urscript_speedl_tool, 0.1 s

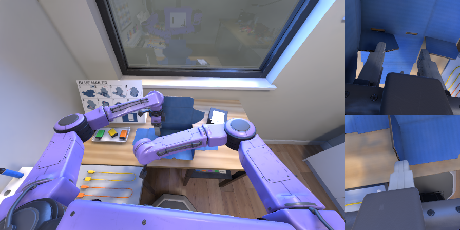R -98 613 238, 1 95 30, 100 1 -5, 0. L -86 591 384, -1 97 -23, -4 -23 -97, 52. Base. Head 5 50. Camera 683, 0 76 65, 100 0 0

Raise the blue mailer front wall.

speedl(in_tool([0.094, 0.002, 0.010, -0.03, 0.58, -0.02]), a=5) # right
rq_move(255) # right
speedl(in_tool([0.000, 0.000, 0.000, 0.00, 0.00, 0.00]), a=5) # left
rq_move(113) # left
set_base([0.000, 0.000, 0.00])
set_head([0.00, 0.00])
